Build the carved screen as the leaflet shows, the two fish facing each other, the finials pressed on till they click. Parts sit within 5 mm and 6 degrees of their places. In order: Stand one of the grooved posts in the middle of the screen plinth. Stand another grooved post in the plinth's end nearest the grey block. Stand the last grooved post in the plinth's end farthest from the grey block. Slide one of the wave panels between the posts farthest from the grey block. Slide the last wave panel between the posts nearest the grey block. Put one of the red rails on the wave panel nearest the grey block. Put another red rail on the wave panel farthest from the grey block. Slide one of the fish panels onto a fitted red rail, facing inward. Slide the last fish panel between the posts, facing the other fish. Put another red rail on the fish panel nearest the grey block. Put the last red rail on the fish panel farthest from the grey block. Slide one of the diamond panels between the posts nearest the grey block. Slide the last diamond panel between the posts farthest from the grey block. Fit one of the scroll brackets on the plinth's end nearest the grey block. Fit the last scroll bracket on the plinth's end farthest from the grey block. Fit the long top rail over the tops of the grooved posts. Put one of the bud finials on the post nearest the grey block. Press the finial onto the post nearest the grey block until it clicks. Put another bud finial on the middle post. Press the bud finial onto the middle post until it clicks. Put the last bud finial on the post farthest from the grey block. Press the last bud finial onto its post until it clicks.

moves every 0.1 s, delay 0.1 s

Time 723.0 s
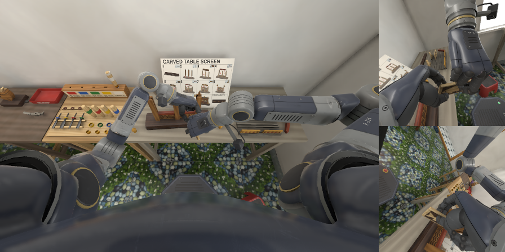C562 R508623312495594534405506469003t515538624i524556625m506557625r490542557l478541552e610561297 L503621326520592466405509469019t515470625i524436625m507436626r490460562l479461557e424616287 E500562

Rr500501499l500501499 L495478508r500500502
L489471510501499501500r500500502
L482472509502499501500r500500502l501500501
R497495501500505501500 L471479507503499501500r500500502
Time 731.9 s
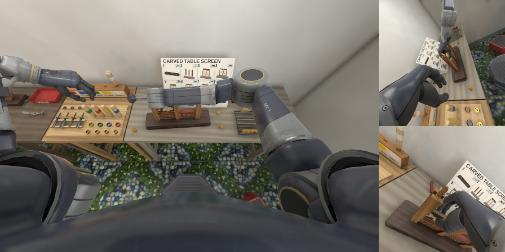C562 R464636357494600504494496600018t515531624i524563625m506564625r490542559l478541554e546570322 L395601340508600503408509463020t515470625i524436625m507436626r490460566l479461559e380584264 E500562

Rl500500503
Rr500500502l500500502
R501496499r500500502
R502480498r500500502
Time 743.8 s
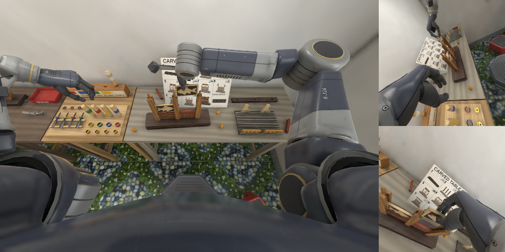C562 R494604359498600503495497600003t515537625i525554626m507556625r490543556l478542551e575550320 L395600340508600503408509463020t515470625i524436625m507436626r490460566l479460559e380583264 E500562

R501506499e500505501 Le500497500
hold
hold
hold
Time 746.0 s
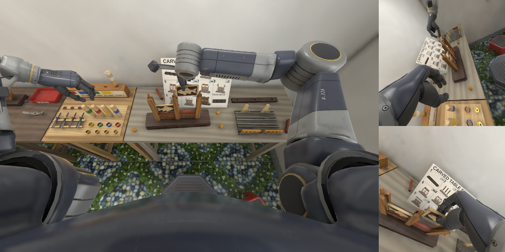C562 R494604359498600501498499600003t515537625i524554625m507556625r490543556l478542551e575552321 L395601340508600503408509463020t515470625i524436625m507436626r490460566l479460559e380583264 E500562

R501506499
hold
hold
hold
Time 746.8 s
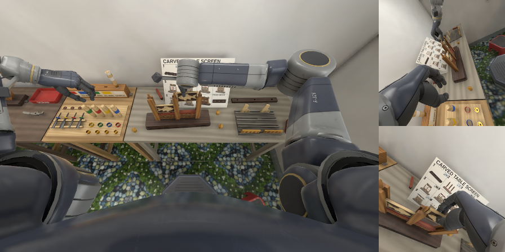C562 R494616359498600502498498600003t515537625i524554625m507555625r490543556l478542551e574556321 L395601340508600503408509463020t515470625i524436625m507436626r490460566l479461559e380584264 E500562

R501538498t504515495e498520499
R501535498e497518499
R501526499e498514499
R501516500e498509499
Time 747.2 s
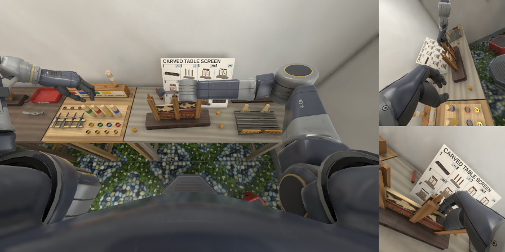C562 R494633359498600502498498600003t515537625i524554625m507555625r490543556l478542551e573565320 L395601340508600503408509463020t515470625i524436625m507436626r490460566l479461559e380584264 E500562

R501510499e499507499
R501505499e499502500
R501502498
hold
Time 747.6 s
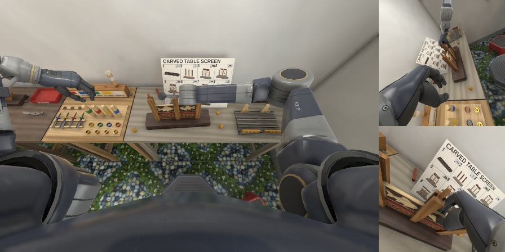C562 R494637359498600502498498600003t515537625i524554625m507555625r490543556l478542551e572568320 L395601340508600503408509463020t515470625i524436625m507436626r490460566l479461559e380584264 E500562

R501500499
hold
Rt503512497i498494498m499495498
Rt501504499i499498499m500498499
Rt500499500i500501500m500501500
Rt500498500i500502500m500502500
Rt500497500i500503500m500503500
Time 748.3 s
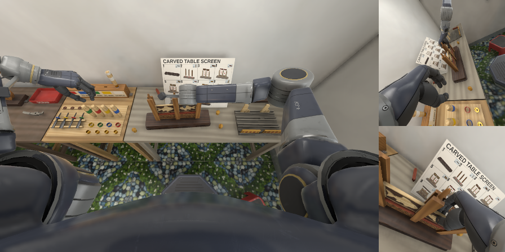C562 R494637359498600502498498600006t515535625i524556626m506556626r490543556l478542551e572568320 L395601340508600503408509463020t515470625i524436625m507436626r490460566l479461559e380584264 E500562

Rt500496500i500504500m500504500
Rt500495500i500507500m500507500r500498504l501498503
Ri500506500r500499504l500499503
Rr500498507l501498505
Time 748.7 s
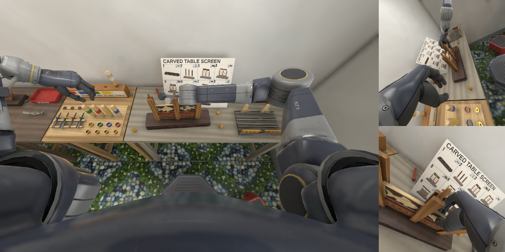C562 R494637359498600502498498600017t515530625i524562625m506563625r490541558l478541553e572568320 L395601340508600503408509463020t515470625i524436625m507436626r490460566l479460559e380583264 E500562

Rl500499503
Rr500500503
Rr500500502l500500502
Rr500500502
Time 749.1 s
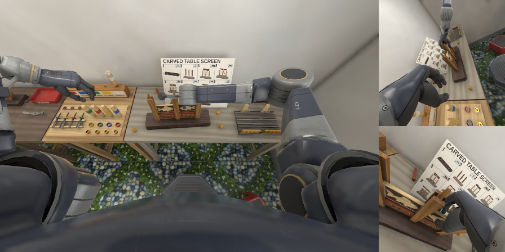C562 R494637359498600502498498600020t515529625i524564625m506565626r490540564l478539557e572568320 L395601340508600503408509463020t515470625i524436625m507436626r490460566l479461559e380583264 E500562

R501499499r500500502
R501496499l501500502
R501482499
R502467498
R503460498e506480501
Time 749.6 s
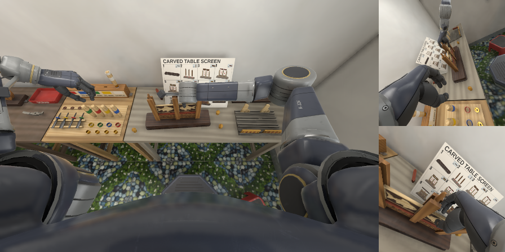C562 R494629359497600502498498600020t515529625i524564625m506565626r490540566l479539559e573565320 L395601340508600503408509463020t515470625i524436625m507436626r490460566l479460559e380584264 E500562

R503460499e505477501
R502461499e502477501
R501464498
R501472498
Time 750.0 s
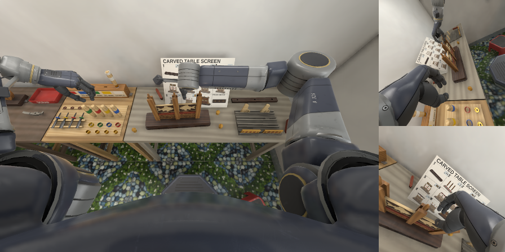C562 R494612359498600502498498600020t515529625i524564625m506565626r490540566l479539560e575555321 L395601340508600503408509463020t515470625i524436625m507436626r490460566l479460559e380583264 E500562

R502482499
R502492499
R501497499
hold
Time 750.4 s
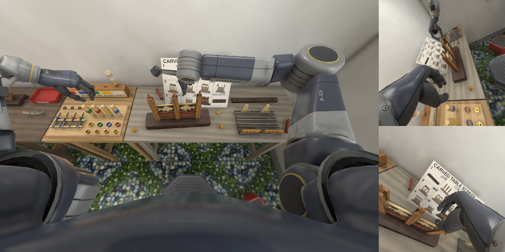C562 R495608359498600502498498600020t515529625i524564625m506565626r490540566l479539560e575553320 L395601340508600503408509463020t515470625i524436625m507436626r490460566l479460559e380583264 E500562

hold
B503500500
B512500500
B525500500
B536500500
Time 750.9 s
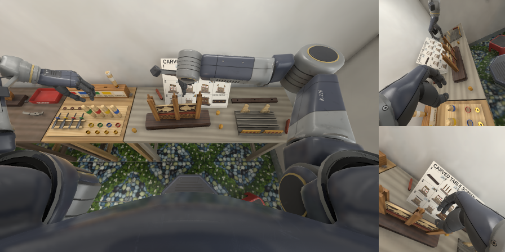C562 R495607359498600502498498600020t515529625i524564625m506565626r490540566l479539560e575553322 L395601340508600504408509463020t515470625i524436625m507436626r490460566l479460559e380583266 E500562

B543500500
B545499500
B541499500
B533500500
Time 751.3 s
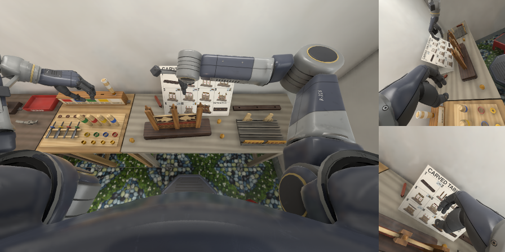C563 R495608359498600501498499600020t515529625i524564625m506565626r490540566l479539560e575553321 L395601340508600503408509463020t515470625i524436625m507436626r490460566l479460559e380583265 E500562

B522500500
B510500501
hold
hold
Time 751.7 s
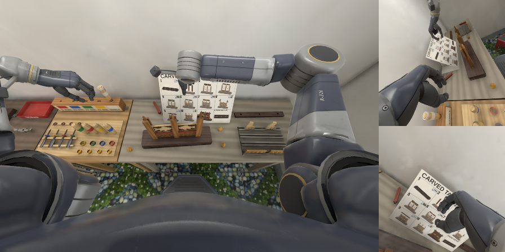C563 R494608357498600502498498600020t515529625i524564625m506565626r490540566l479539560e575553319 L395601339508600503408509463020t515470625i524436625m507436626r490460566l479460559e380583262 E500562

hold
hold
hold
hold
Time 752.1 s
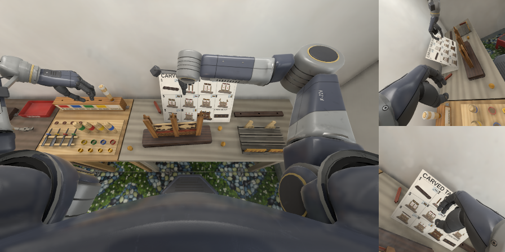C562 R495608359498600502498498600020t515529625i524564625m506565626r490540566l479539560e575553321 L395601340508600503408509463020t515470625i524436625m507436626r490460566l479461559e380583265 E500562

hold
hold
hold
R523507494500508500500t500498500i500502500m500502500
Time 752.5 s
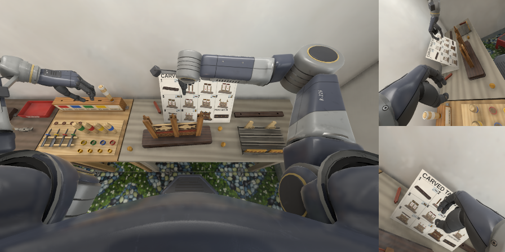C562 R495608358498600502498498600020t515529625i524564625m506565626r490540566l479539560e575553320 L395601340508600503408509463020t515470625i524436625m507436626r490460566l479460559e380583264 E500562

R545514489500516500500i500503500e527507491
R554517487500518501500e532506487
R553517487500518500500i500501500e531507486 Le500499502
R552517487499519500500e530509484
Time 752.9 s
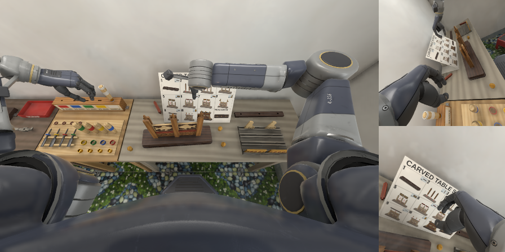C562 R512613354497600502520498598024t515527625i524567625m506567626r490540566l479539560e588556315 L395601340508600503408509463020t515470625i524436625m507436626r490460566l479461559e380583264 E500562

R551516487499519500500e527508483
R551517487499518499500e528509481
R552517487499518499500e529510478
R552516487500519500500e528508476
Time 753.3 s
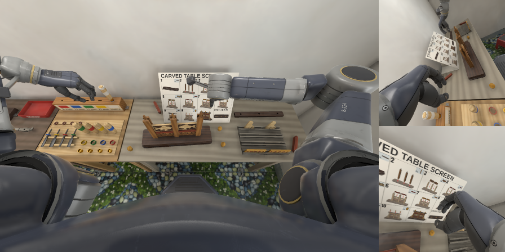C562 R535621349498600502546499589024t515527625i524567625m506567626r490540566l479539560e601560306 L395601340508600503408509463020t515470625i524436625m507436626r490460566l479460559e380583264 E500562

R552516487500519500500e527508474
R552516487499518500500e525508472
R552516487499518500500e523506471
R551517487500518499500e522504471
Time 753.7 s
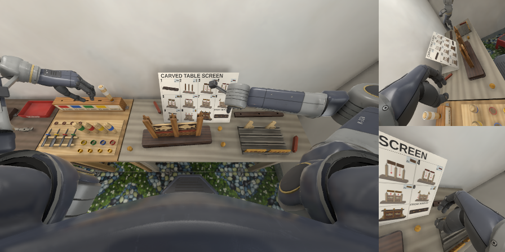C562 R554628344498600502567500574024t515527625i524567625m506567626r490540566l479539560e610563297 L395601340508600503408509463020t515470625i524436625m507436626r490460566l479460559e380583264 E500562

R551517487500518499500e519504471
R552517488500519500500e516507470
R552516488500519500500e515507469
R551516487499518500500e512506471
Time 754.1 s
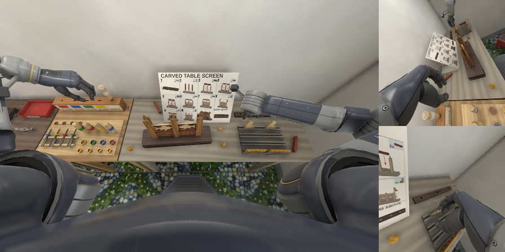C562 R580636339499600502587500550024t515527625i524567625m506567626r490540566l479539560e620566280 L395601340508600503408509463020t515470625i524436625m507436626r490460566l479461559e380583264 E500562

R551516487499518500500e510504473
R551517487500518499500e508503476
R551517487500518499500e506504478
R551516487500519500500e504506480
